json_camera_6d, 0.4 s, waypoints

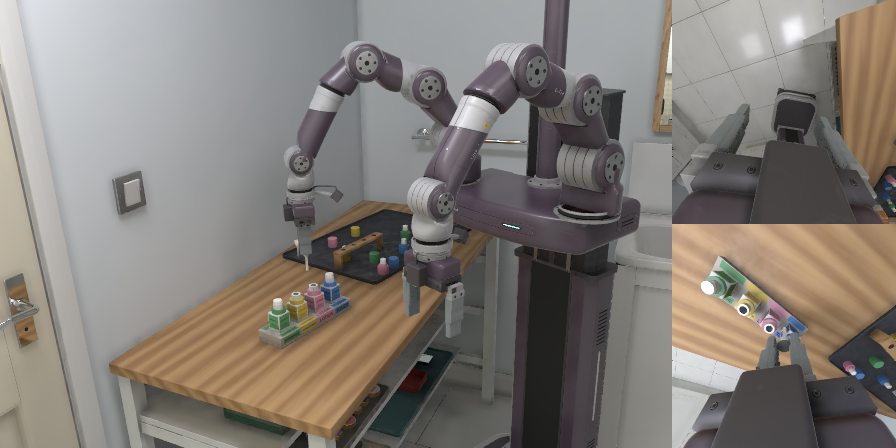R -77 59 1565, 5 94 33, -18 -32 93, 19. L 172 169 1120, 5 95 32, -58 -23 78, 94. Base. Camera 742, -5 -94 -32
{"right": {"position": [-0.077, 0.059, 1.565], "rotation": [-0.983, 0.106, -0.151, -0.178, -0.322, 0.930], "gripper": 0.019}, "left": {"position": [0.172, 0.169, 1.120], "rotation": [-0.816, 0.228, -0.532, -0.576, -0.234, 0.783], "gripper": 0.094}, "base": [0.000, 0.000, 0.000]}

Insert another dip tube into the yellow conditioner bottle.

{"right": {"position": [-0.102, 0.099, 1.497], "rotation": [-0.934, 0.155, -0.321, -0.353, -0.282, 0.892], "gripper": 0.015}, "left": {"position": [0.173, 0.169, 1.120], "rotation": [-0.816, 0.228, -0.532, -0.576, -0.235, 0.783], "gripper": 0.094}, "base": [0.000, 0.000, 0.000]}
